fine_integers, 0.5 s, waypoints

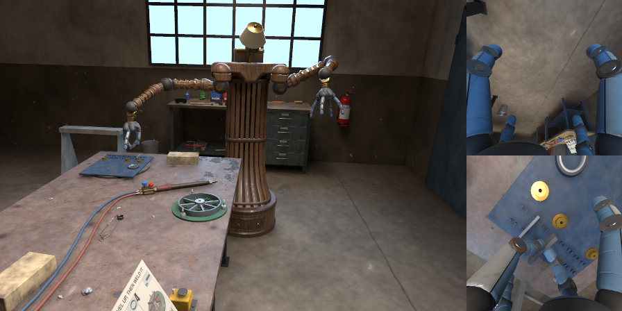R 366 -915 879, 14 -3 -99, -18 -98 1, 1, tips 0 -9 178, 117 0 176, 0 11 178, -117 0 176. L 550 479 1164, 32 4 -95, -75 61 -23, 195, tips 0 110 179, 110 0 179, 0 -110 179, -110 0 179. Base. Camera 2740 -379 1571, -95 9 -31, 9 100 3
36574,-91475,87938,31023,-2812,2183,108,0,-950,17805,11669,-14,17632,40,1118,17821,-11672,13,17623,54994,47884,116370,-12476,25342,-1500,19540,0,10975,17883,10978,0,17881,-2,-10981,17880,-10982,2,17880,0,0,0

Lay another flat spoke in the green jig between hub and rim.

36659,-91511,90915,31083,-2810,2144,0,0,1519,16036,11587,-14,17699,33,-2504,14951,-11652,13,17606,54997,47852,116340,-12480,25358,-1513,19540,0,10975,17883,10979,0,17881,-1,-10981,17880,-10983,2,17879,-13,-10,-2
